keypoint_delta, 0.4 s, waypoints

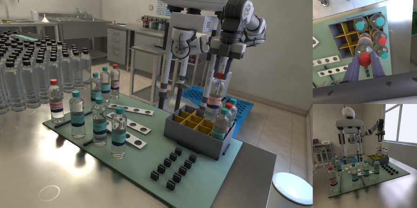R 260 207 731, 0 100 0, 83 0 -55, 25. Base. Camera 513, 5 43 90, 99 -11 0

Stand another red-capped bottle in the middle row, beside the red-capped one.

R500545500520499487479499514 B500500500
